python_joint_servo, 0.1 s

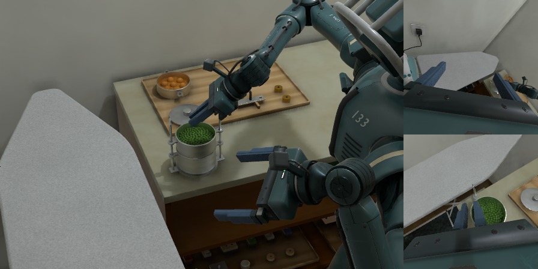R joints 96 66 -104 132 40 -65 -104, 485 -236 187, 72 3 -69, 5 -100 1, 14. L joints 15 71 44 136 -85 82 39, 362 313 450, 84 -37 -39, -27 -92 28, 110. Torso joints 431. Base. Camera 333 1161 1199, 8 -79 -60, -100 -8 -2
right.servo_j([1.668, 1.155, -1.818, 2.298, 0.698, -1.134, -1.813])
right.gripper.move(0.014)
left.servo_j([0.255, 1.242, 0.775, 2.366, -1.487, 1.437, 0.676])
left.gripper.move(0.110)
torso.move(0.431)
base.move(0.000, 0.000, 0.000)

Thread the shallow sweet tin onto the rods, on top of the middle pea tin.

right.servo_j([1.711, 1.256, -1.792, 2.257, 0.800, -1.103, -1.927])
left.servo_j([0.256, 1.243, 0.774, 2.365, -1.487, 1.436, 0.676])
